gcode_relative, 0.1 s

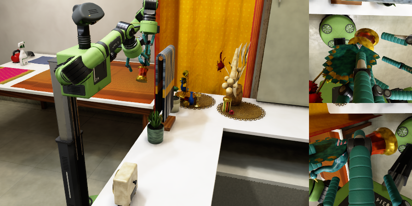R 359 -47 324, 2 63 -78, 47 -69 -54, 88. L 382 9 369, -1 -26 -97, 51 -83 22, 9. Camera 813 -1314 694, -26 88 -39, 96 28 0

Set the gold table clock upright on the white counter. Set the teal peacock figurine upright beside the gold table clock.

T1 G91 G1 X0.1 Y6.3 Z-8.5
T2 G91 G1 X0.0 Y0.0 Z0.0 A0.0 B0.0 C0.0 S0.0
